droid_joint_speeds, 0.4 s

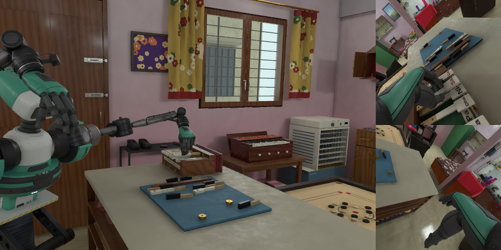R joints 142 56 -75 98 -88 105 -138, 482 -241 358, 0 0 -100, 100 0 0, 96, tips 15 -12 123, 21 106 124, 4 106 125, -13 107 122, -28 104 102. L joints 128 81 -100 43 121 -98 -75, 444 635 112, -2 -6 -100, -71 70 -3, 10, tips 15 -34 124, 24 -60 125, 7 -59 126, -10 -42 59, -22 -40 54. Torso joints 147. Base. Camera 1065 -789 466, -38 91 -13, 92 39 2

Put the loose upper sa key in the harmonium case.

[0.00, 0.00, 0.00, 0.00, 0.00, 0.00, 0.00, 0.00, 0.000, 0.000, 0.000, 0.000, 0.000, 0.000, 0.000, 0.000, 0.000, 0.000, 0.000, 0.000, 0.000, 0.000, 0.000, -0.03, 0.06, 0.00, 0.10, 0.01, 0.08, 0.07, 1.00, 0.000, 0.000, 0.000, 0.000, 0.000, 0.000, 0.000, 0.000, 0.000, 0.000, 0.000, 0.000, 0.000, 0.000, 0.000, 0.000, 0.000, 0.000, 0.000]
